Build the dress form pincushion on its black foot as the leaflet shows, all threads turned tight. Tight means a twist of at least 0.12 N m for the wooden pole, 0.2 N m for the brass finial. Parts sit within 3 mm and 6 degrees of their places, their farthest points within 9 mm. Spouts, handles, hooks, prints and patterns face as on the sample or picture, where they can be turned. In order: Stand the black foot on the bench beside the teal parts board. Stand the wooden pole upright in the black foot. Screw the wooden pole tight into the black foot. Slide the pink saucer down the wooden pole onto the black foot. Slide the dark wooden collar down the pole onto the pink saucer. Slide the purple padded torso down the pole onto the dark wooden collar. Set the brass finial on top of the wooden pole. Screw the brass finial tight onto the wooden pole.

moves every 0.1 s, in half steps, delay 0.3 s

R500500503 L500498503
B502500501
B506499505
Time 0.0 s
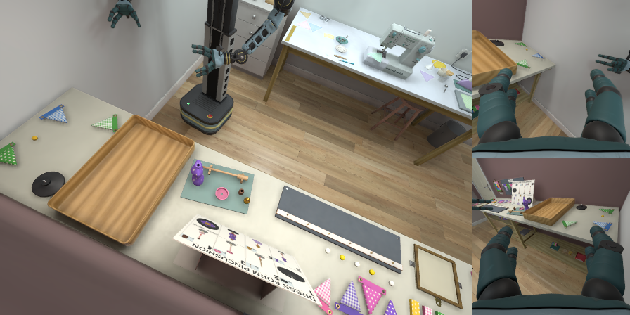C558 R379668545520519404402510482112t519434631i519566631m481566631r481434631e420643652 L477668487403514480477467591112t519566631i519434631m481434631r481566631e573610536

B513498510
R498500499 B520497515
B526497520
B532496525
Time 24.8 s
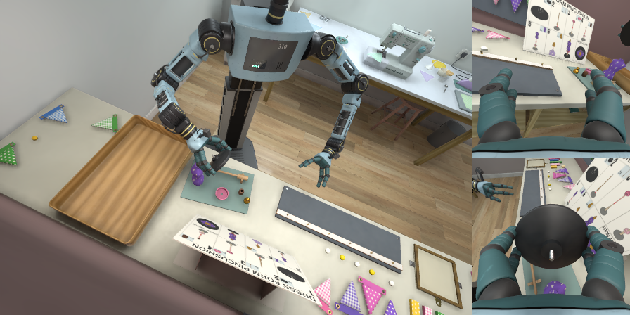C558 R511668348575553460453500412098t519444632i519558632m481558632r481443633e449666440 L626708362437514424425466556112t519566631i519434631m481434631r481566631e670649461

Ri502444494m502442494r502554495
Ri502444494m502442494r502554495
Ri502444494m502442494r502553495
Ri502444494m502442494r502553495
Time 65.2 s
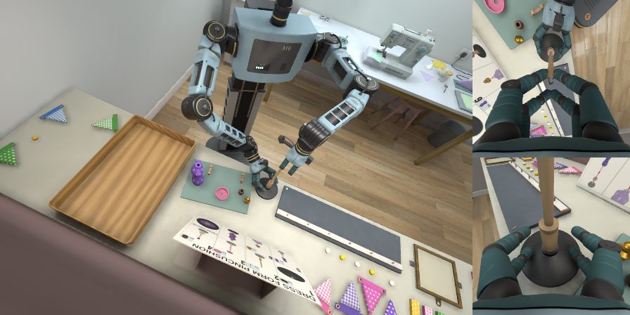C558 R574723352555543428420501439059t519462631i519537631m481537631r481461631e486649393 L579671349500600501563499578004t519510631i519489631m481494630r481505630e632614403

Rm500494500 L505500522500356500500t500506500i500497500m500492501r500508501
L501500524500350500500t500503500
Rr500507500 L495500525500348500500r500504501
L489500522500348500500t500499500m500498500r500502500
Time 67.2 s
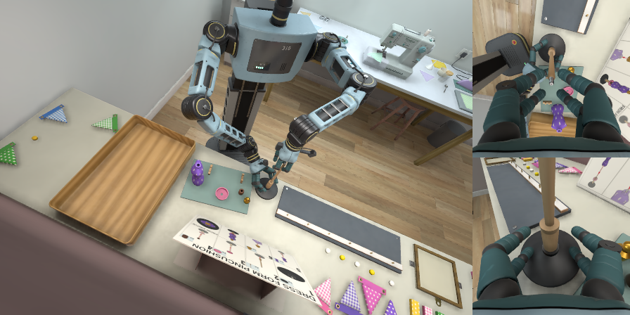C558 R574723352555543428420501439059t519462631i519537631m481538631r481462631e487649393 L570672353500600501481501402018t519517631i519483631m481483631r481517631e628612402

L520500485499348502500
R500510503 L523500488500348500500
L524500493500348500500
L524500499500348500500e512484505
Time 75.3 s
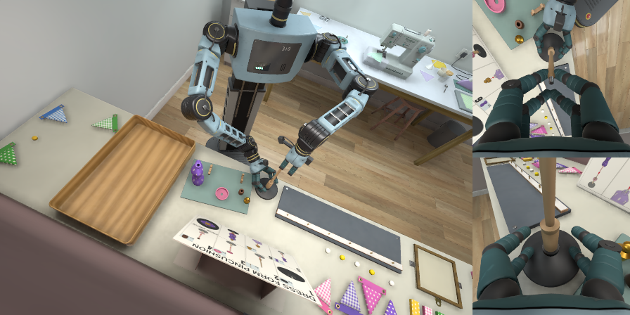C558 R574723352555543428420500439059t519462631i519537631m481537632r481463631e486649392 L578672349500600500563500578004t519510630i519490631m481494630r481504631e632615403

L508500522500368500500t500506500i500494500m500492500r500509500
Rr500503500 L504500524500354500500t500507500i500494500r500510500
L500498526500350500500t500502500i500497500m500494500
L494500523500348500500
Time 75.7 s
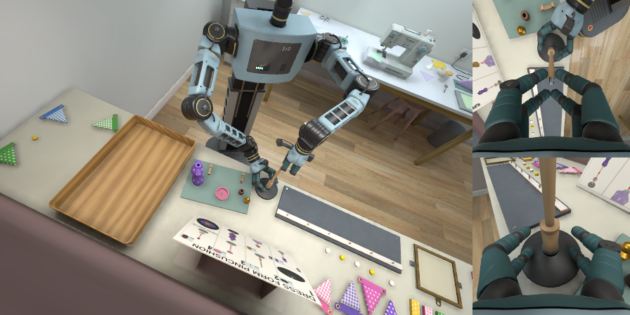C558 R574723352555543428420500439059t519462631i519537631m481537631r481462631e486649392 L579672350500600500542500591009t519513631i519487631m481491631r481507631e633614403

L491500521500348500500
Rr500503501 L485500519500348500500r500501500
L482500516500348500500t500500501e496492499
L480500512500348500500e491492498
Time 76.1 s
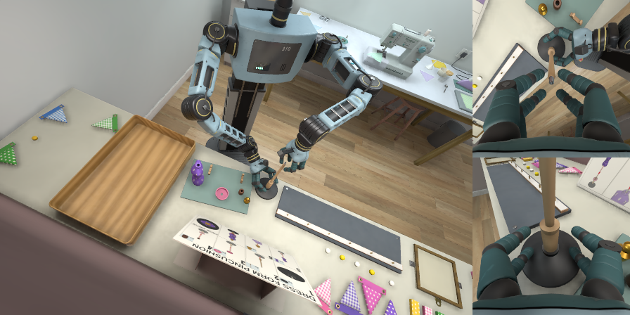C558 R574723352555543428421500439059t519462631i519537631m481537631r481462630e486649392 L579672354500600500454500589018t519517630i519483631m481484631r481516631e636614404

L478500508499348502500e484488494
L477500502499348502500m500499501e479492493
L477498497500348500500e477498494
L479500491500348500500e471496491
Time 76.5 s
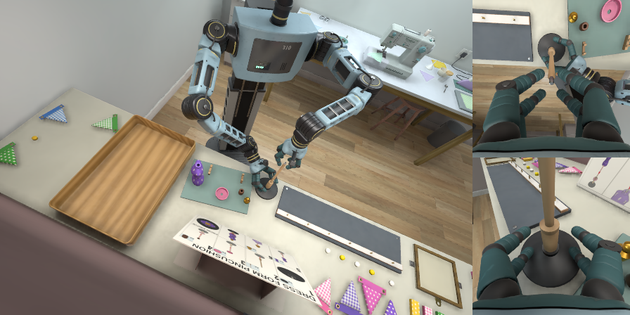C558 R574723352555543428421501439059t519462631i519537631m481537631r481462631e487649393 L576672356500600500403500525018t519517631i519483631m481484631r481517631e636613404

L480500486500348500500e472500493
L483500483500348500500e474500494
L488500480500348500500e474500494
Rm500497500 L494500479500348500500e474494494
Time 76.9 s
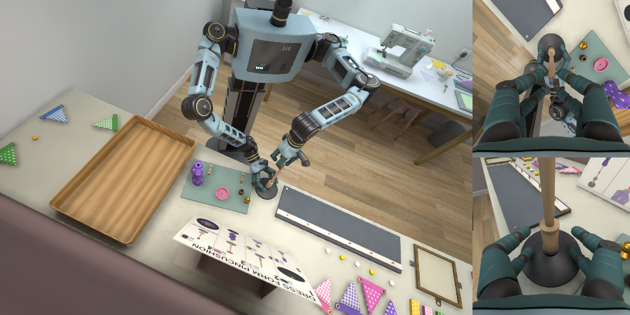C558 R574723352555543428421501439059t519462631i519537631m481537631r481462631e486649392 L573672356500600500411500454018t519517631i519483631m481483631r481517631e632612403

Rm500497501 L498500477500348500500e481498498
L503498477498348499500e483494499
L508500478498348499500e486496499
L514500480498348499500e493500499
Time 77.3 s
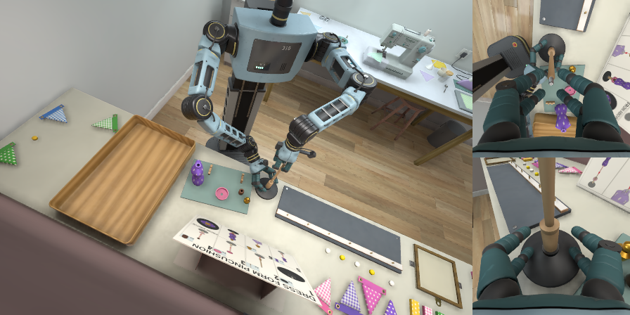C558 R574723352555543428420501439059t519462631i519537631m481537631r481462631e487649393 L570672352500600501486501401018t519517631i519483631m481482631r481517631e628612402

Rr500503500 L515500481499348502500e498500499
L520500485499348502500e503498500
Rm500497500 L523500491499348502500
L525500495500348500500
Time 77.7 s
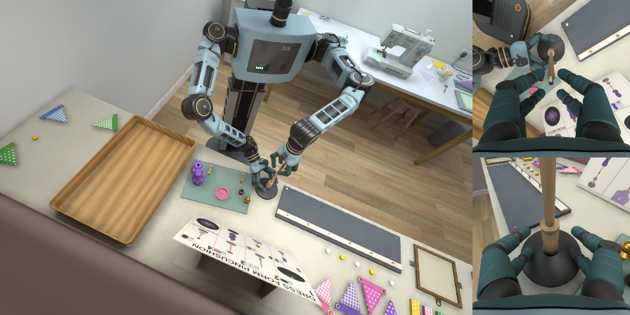C558 R574723352555543428421500439059t519462631i519537631m481537631r481462631e486649392 L571672349501600500564500423018t519517631i519483631m481482631r481517631e626611402

L526500500500348500500
L523500503500356500500
L516500506500394500500
hold
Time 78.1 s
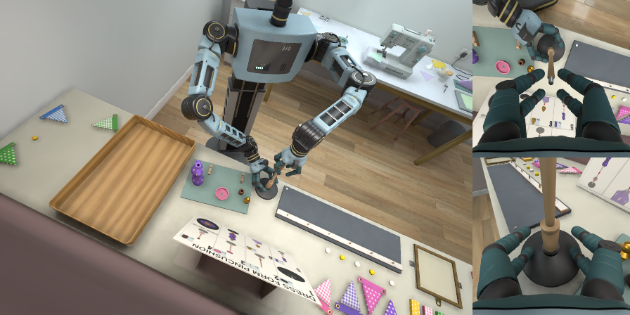C558 R574723352555543428421500439059t519462631i519537631m481538632r481463631e486649392 L575672347500600500600500497018t519517631i519483631m481482631r481517631e627610402

Rm500497499
hold
hold
hold
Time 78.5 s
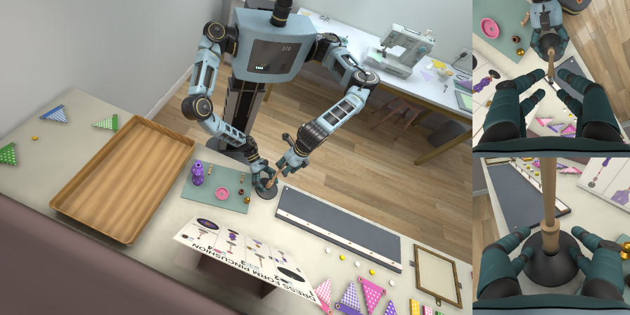C558 R574723352555543428421500439059t519462631i519537631m481538631r481463631e486649392 L577672348500600500587500550018t519517631i519483631m481482631r481517631e630609403

L502500501
hold
Rr500502500
hold
hold
hold
Rm500496500
Rm500496501
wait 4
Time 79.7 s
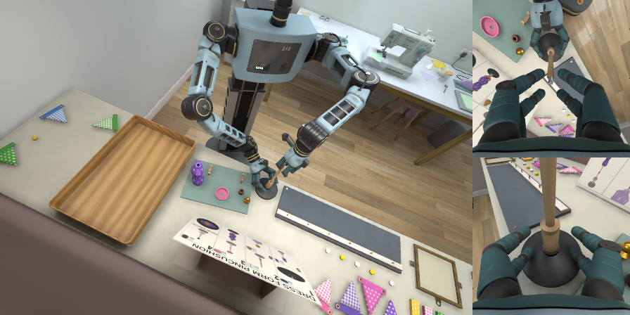C558 R574723352555543428420500439059t519462631i519537631m481538631r481463631e486649392 L577672348500600500586500551018t519517631i519483631m481482631r481517631e630609403

Rm500496500r500502500
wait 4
Rr500502501
Lt500494500i500505500m500506500r500495500
L500500500500502500500
L500500500500506500500t500494500i500505500m500506500r500495500
L500500500500510500500t500494500i500505500m500506500r500495500
Rr500502500 L498500499500518500500t500499500i500505500m500506500r500495500
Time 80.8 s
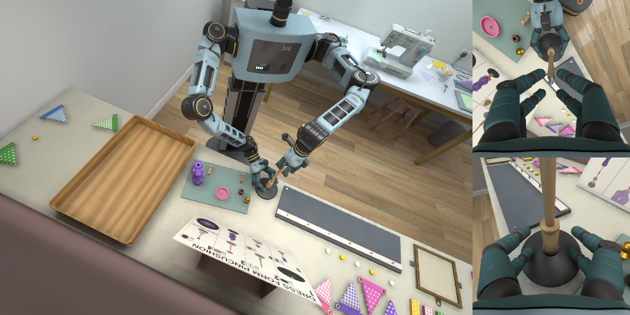C558 R574723352555543428421500439059t519462631i519537631m481538631r481462631e486649392 L577672348500600500586500551016t519516632i519483631m481484632r481516631e630609403

L496500499500530500500i500501500m500506500r500495500
L493500496500554500500i500500499m500505499r500495500
L487500497500588500500t500494498i500506498m500504498r500497499
L481500498500618500500t500488495i500516493m500512493r500489494
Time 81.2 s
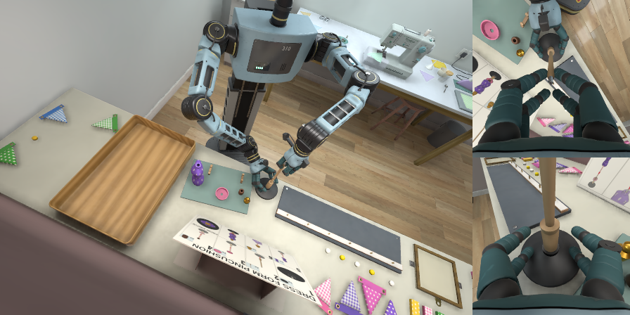C558 R574723352555543428421500439059t519462631i519537631m481538631r481462631e486649392 L577672348500600500589500545007t519511632i519488632m481492632r481509631e629609403

Rm500496499 L479500501500636500500t499483492i500524488m500520488r500480488
L478500505500644500500t499482491i500527486m500523486r500478487
L478500511500646500500
L480500515500648500500r500479487
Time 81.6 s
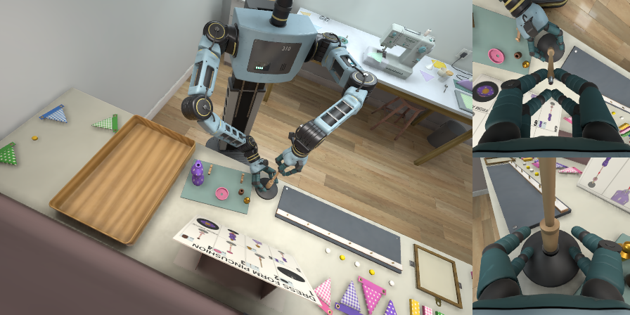C558 R574723352555543428420500439059t519462631i519537631m481537631r481462631e486649392 L575672347500600500600500508005t519510632i519488631m481495631r481507631e628610402

L485500519500648500500
Rm500497500 L488500521500648500500
L494500523500648500500
L498500524500648500500
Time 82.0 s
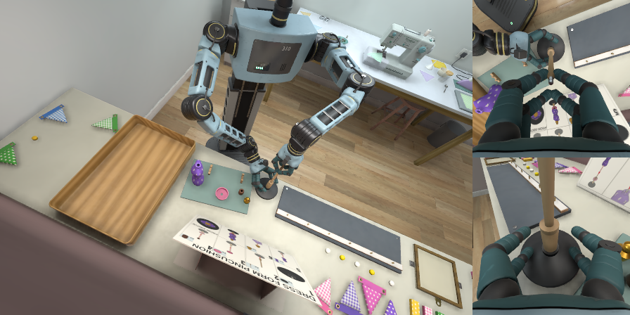C558 R574723352555543428420501439059t519462631i519537631m481537631r481462631e486649392 L571672348500600500568500427004t519509631i519489631m481496630r481506630e626611402

Rr500503499 L502500525500648500500
Rm500497501 L507500524500648500500
L511500522501648498500
L516500518501648498500
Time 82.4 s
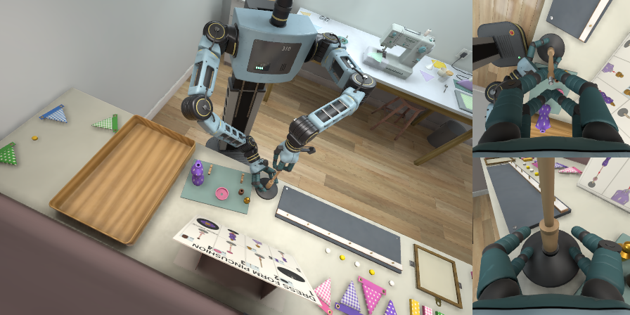C558 R574723352555543428420501439059t519462631i519537631m481537631r481462631e486649392 L570672352500600500493500400004t519509631i519489631m481496630r481506630e628612402

L520500517501648498500
L522500511500648500500
Rr500504501 L525500508500648500500
L526500503500648500500
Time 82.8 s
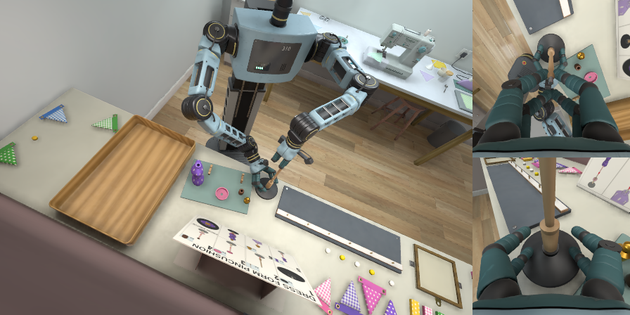C558 R574723352555543428420500439059t519462631i519537631m481537631r481462630e487649392 L571672355500600500429500429004t519509631i519489631m481496630r481506630e631613403

L525500498500646500500e515496504
Rm500497500 L525500492500646500500
L523500488500648500500
L521500484501648498500
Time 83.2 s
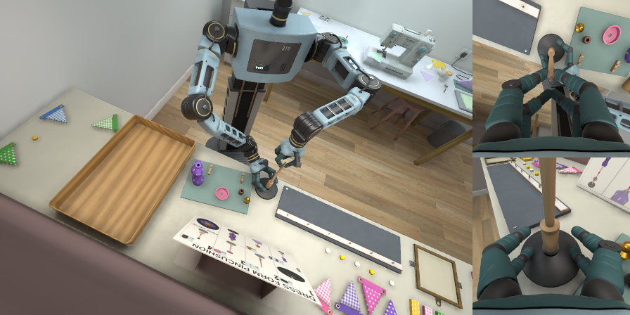C558 R574723352555543428420500439059t519462631i519537631m481537631r481462631e486649392 L575672356500600500401500513004t519510631i519490631m481496630r481506630e635613404

Rm500497500 L517500480501648498500
L512498479501648498500
L506500477500648500500
L503500477500648500500
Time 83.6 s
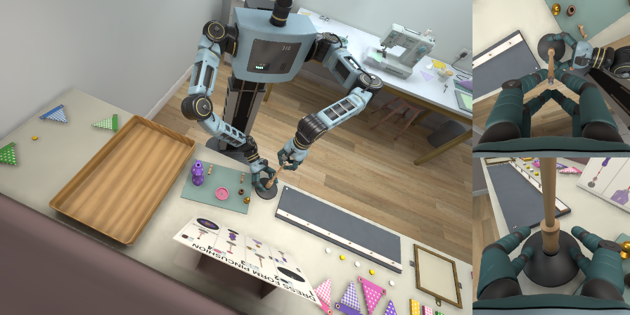C558 R574723352555543428420500439059t519462631i519537631m481538631r481462631e486649393 L578672355500600500441500581004t519510631i519490631m481496630r481506630e636613404

L498500477500648500500
L495500481500630500500
L496500486500590500500
hold
